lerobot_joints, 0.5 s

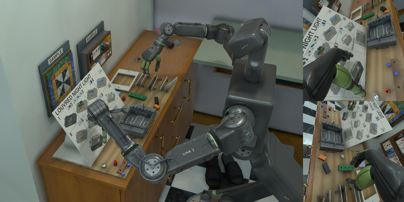R joints 86 66 -79 93 107 -65 -31, 503 -297 167, -1 0 -100, 58 81 0, 40, tips 15 19 124, 24 74 125, 6 74 125, -10 40 66, -21 39 60. L joints 66 36 -47 79 83 -81 -31, 571 175 145, 0 0 -100, -46 89 0, 96, tips 15 12 123, 21 -106 124, 4 -106 125, -13 -107 122, -28 -104 102. Torso joints 354. Base. Camera 60 1225 1181, 22 -76 -61, -96 -29 2
{"right_j1.pos": 86.3, "right_j2.pos": 66.5, "right_j3.pos": -79.3, "right_j4.pos": 93.2, "right_j5.pos": 107.2, "right_j6.pos": -65.1, "right_j7.pos": -30.6, "right_grip.pos": 42, "right_thumb_x.pos": 15.2, "right_thumb_y.pos": 19.3, "right_thumb_z.pos": 124.2, "right_index_x.pos": 23.7, "right_index_y.pos": 74.4, "right_index_z.pos": 125.3, "right_middle_x.pos": 6.4, "right_middle_y.pos": 74.4, "right_middle_z.pos": 125.2, "right_ring_x.pos": -9.8, "right_ring_y.pos": 40.1, "right_ring_z.pos": 66.5, "right_little_x.pos": -21.4, "right_little_y.pos": 39.1, "right_little_z.pos": 59.8, "left_j1.pos": 66.3, "left_j2.pos": 36.4, "left_j3.pos": -46.8, "left_j4.pos": 78.7, "left_j5.pos": 83.2, "left_j6.pos": -80.7, "left_j7.pos": -30.5, "left_grip.pos": 100, "left_thumb_x.pos": 15.1, "left_thumb_y.pos": 12.0, "left_thumb_z.pos": 123.1, "left_index_x.pos": 21.1, "left_index_y.pos": -105.7, "left_index_z.pos": 124.2, "left_middle_x.pos": 4.0, "left_middle_y.pos": -106.2, "left_middle_z.pos": 125.3, "left_ring_x.pos": -12.6, "left_ring_y.pos": -106.9, "left_ring_z.pos": 121.6, "left_little_x.pos": -28.2, "left_little_y.pos": -104.4, "left_little_z.pos": 102.2, "t1.pos": 354.2, "forward.pos": 0.0, "left.pos": 0.0, "turn_left.pos": 0.0}

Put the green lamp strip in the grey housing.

{"right_j1.pos": 78.3, "right_j2.pos": 50.7, "right_j3.pos": -77.9, "right_j4.pos": 71.5, "right_j5.pos": 113.8, "right_j6.pos": -70.3, "right_j7.pos": -60.5, "right_grip.pos": 42, "right_thumb_x.pos": 15.3, "right_thumb_y.pos": 18.9, "right_thumb_z.pos": 124.2, "right_index_x.pos": 23.6, "right_index_y.pos": 74.6, "right_index_z.pos": 125.2, "right_middle_x.pos": 6.4, "right_middle_y.pos": 73.9, "right_middle_z.pos": 125.4, "right_ring_x.pos": -9.9, "right_ring_y.pos": 40.2, "right_ring_z.pos": 67.0, "right_little_x.pos": -21.4, "right_little_y.pos": 39.1, "right_little_z.pos": 60.0, "left_j1.pos": 66.3, "left_j2.pos": 36.4, "left_j3.pos": -46.8, "left_j4.pos": 78.8, "left_j5.pos": 83.1, "left_j6.pos": -80.7, "left_j7.pos": -30.3, "left_grip.pos": 100, "left_thumb_x.pos": 15.0, "left_thumb_y.pos": 12.0, "left_thumb_z.pos": 123.1, "left_index_x.pos": 21.1, "left_index_y.pos": -105.6, "left_index_z.pos": 124.2, "left_middle_x.pos": 4.0, "left_middle_y.pos": -106.2, "left_middle_z.pos": 125.3, "left_ring_x.pos": -12.6, "left_ring_y.pos": -106.9, "left_ring_z.pos": 121.5, "left_little_x.pos": -28.2, "left_little_y.pos": -104.4, "left_little_z.pos": 102.2, "t1.pos": 354.3, "forward.pos": 0.1, "left.pos": 0.0, "turn_left.pos": 0.0}
